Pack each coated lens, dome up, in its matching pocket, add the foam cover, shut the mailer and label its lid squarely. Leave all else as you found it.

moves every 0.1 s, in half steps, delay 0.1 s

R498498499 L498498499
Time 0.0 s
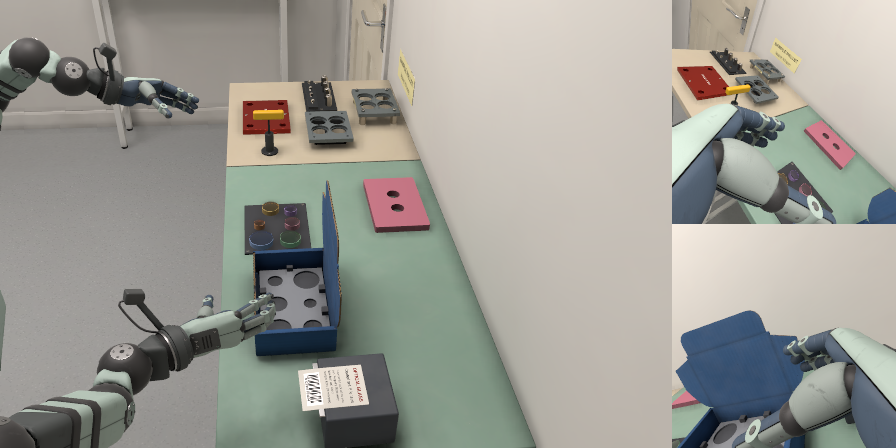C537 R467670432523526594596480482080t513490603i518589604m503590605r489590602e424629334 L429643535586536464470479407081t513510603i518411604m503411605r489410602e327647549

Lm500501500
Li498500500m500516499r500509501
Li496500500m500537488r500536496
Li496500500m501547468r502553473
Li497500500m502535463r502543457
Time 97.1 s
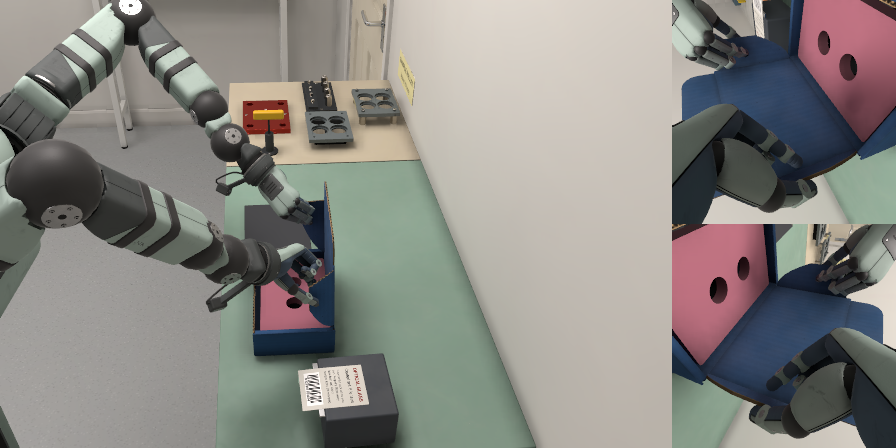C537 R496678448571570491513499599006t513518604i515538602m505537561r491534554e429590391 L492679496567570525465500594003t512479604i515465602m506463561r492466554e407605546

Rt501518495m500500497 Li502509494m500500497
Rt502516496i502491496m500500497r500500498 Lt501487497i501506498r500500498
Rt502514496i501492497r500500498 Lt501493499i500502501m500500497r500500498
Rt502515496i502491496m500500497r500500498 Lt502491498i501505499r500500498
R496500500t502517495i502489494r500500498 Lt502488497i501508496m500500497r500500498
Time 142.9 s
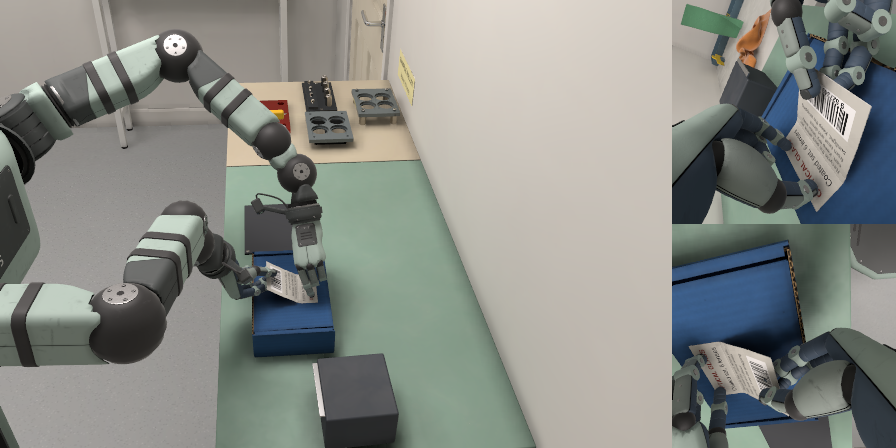C537 R475690468576530557465594497012t513527605i520553606m505551606r492534551e442632382 L494697471517598502489500599022t513485604i513436605m506464562r492466555e432612523

R476494495501500503500i499507498r500499505 L498504499
R467494492500500504500i499501499r500500503
R458492487500500504500i500497500m500498498r500500502
R452490468500500504500m500497498
R456486441499500502500m500498498
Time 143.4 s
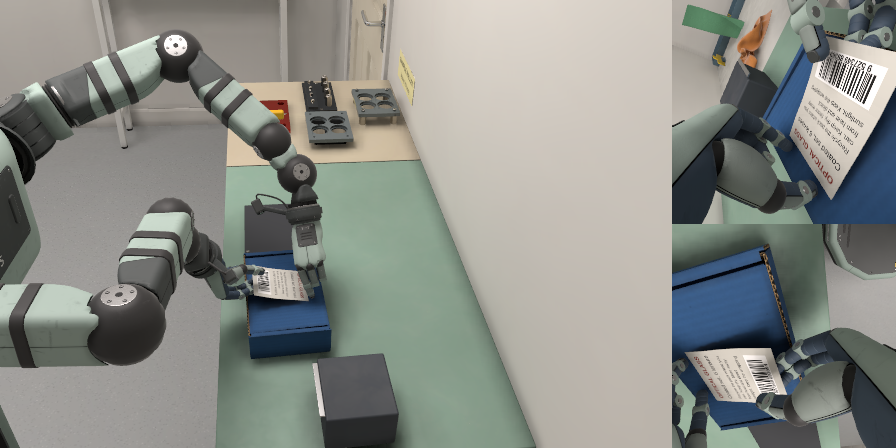C537 R467689465576532557463593497015t513526605i520554605m506553605r492534555e442630379 L494697471517599501489500599022t512485604i513436606m506464562r492466555e432612523

R469476416m500498499e492490423 L494498500i500500499
R485466403e486488405 L488490498t501500500
R494462400m499500500 L464488493
R495460402m499500501 L443492492
R495468426m500501501 L451504495
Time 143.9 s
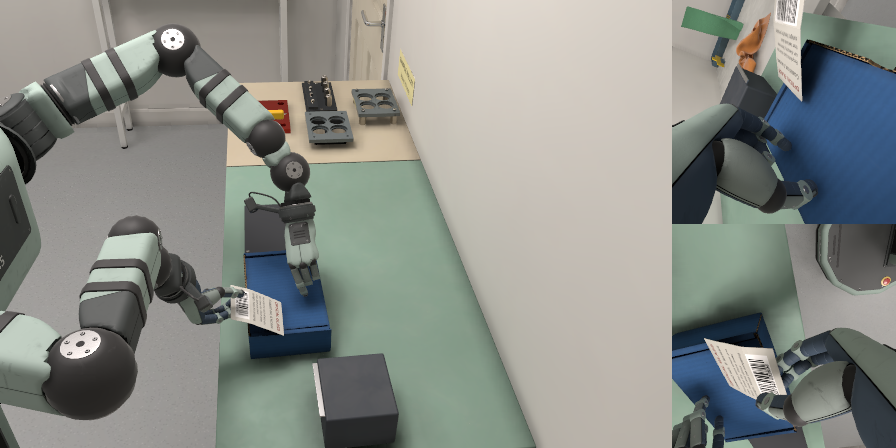C537 R463681440576532557463593497014t513525605i520553605m505552604r492534555e438625355 L487696470517599502489500599022t513485604i513437605m506464562r492466555e429609526

R496480454m500501501 L477512500
R499492478 L494512500
L500506500
R500498500 L496496500
L487488500t499500500
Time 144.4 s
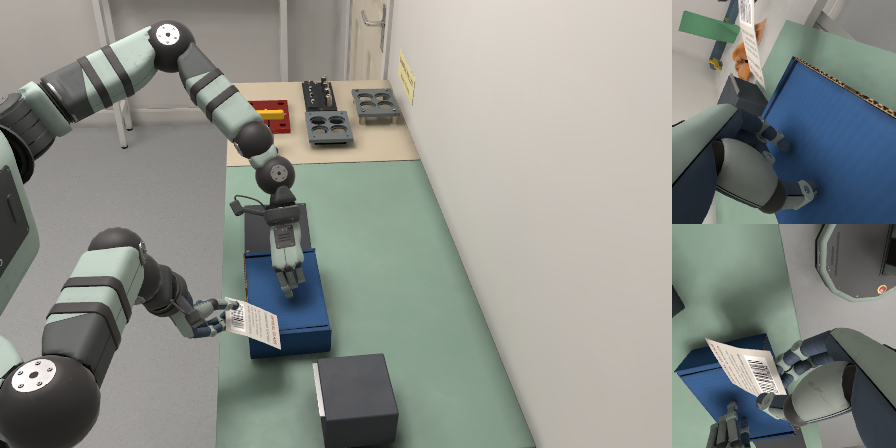C537 R463678434575532557463593497014t513525605i520553605m505552605r492534555e435624348 L484697470517599502489499599022t513485604i513437605m506464562r492466555e428609527

L465486496t499500500
Rm501500500 L443492492e478494524
L453504494
L475514497
L494514500
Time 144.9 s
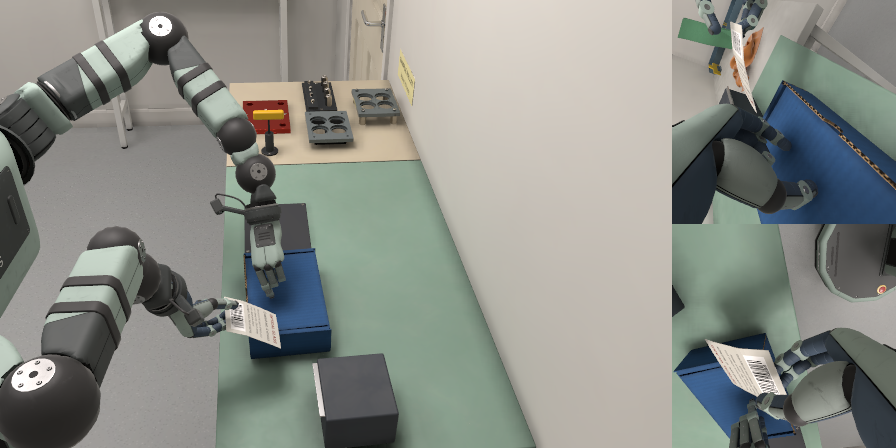C537 R462678434576532557463593496014t513525605i520553605m506552605r492534555e435624348 L475697469517598502489500599022t512485604i513437605m506464562r492466555e425608531

hold
Rm500501501
R498500499
hold
hold
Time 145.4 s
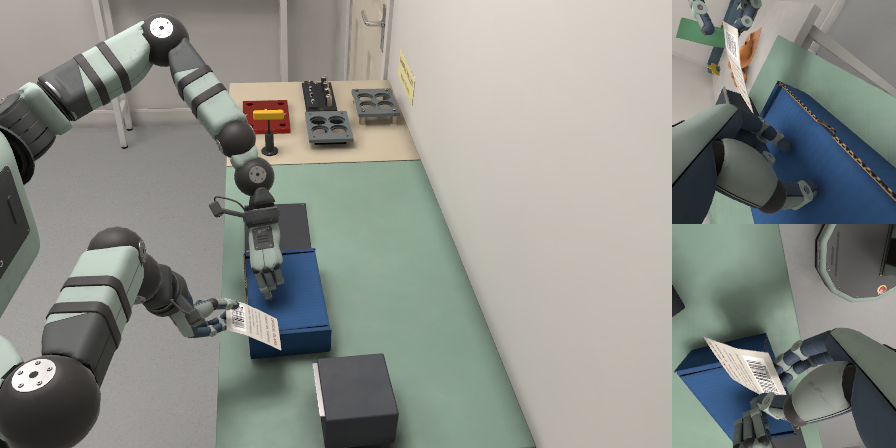C537 R463678434576532557463593497015t513525605i520553605m506553606r492534555e435624349 L475698469517599502489500599023t513485604i513437605m506464562r492466555e425608531

hold
Rm499499499 L498486499500496500500
L502472501500494500500
L520464516500494500500
R497496501 L539466533500494500500
